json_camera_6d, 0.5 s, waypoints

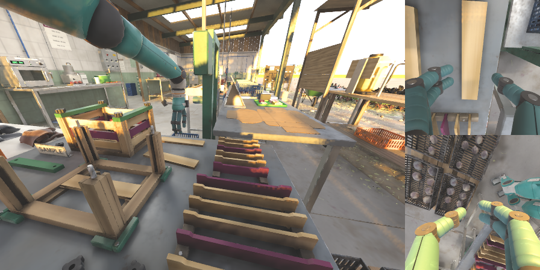R 362 139 -145, -1 91 42, -96 12 -26, 20, tips 0 -19 145, 12 18 146, -12 18 147. L -103 -36 654, 1 91 41, 22 -40 89, 63, tips 0 41 145, 12 -39 146, -12 -39 146. Base. Head 46 24. Camera 317, 0 -91 -41
{"right": {"position": [0.362, 0.139, -0.145], "rotation": [0.287, 0.404, -0.869, -0.958, 0.116, -0.262], "gripper": 0.020, "thumb": [0.000, -0.019, 0.145], "index": [0.012, 0.018, 0.146], "middle": [-0.012, 0.018, 0.147]}, "left": {"position": [-0.103, -0.036, 0.654], "rotation": [-0.976, -0.085, 0.202, 0.219, -0.402, 0.889], "gripper": 0.063, "thumb": [0.000, 0.041, 0.145], "index": [0.012, -0.039, 0.146], "middle": [-0.012, -0.039, 0.146]}, "base": [0.000, 0.000, 0.000], "head": [0.801, 0.425]}

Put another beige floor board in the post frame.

{"right": {"position": [0.362, 0.139, -0.145], "rotation": [0.287, 0.403, -0.869, -0.958, 0.115, -0.262], "gripper": 0.020, "thumb": [0.000, -0.019, 0.146], "index": [0.012, 0.018, 0.146], "middle": [-0.012, 0.018, 0.146]}, "left": {"position": [-0.106, 0.021, 0.678], "rotation": [-0.976, -0.084, 0.202, 0.219, -0.403, 0.889], "gripper": 0.039, "thumb": [0.000, 0.028, 0.145], "index": [0.012, -0.027, 0.146], "middle": [-0.012, -0.027, 0.146]}, "base": [0.000, 0.000, 0.000], "head": [0.801, 0.425]}
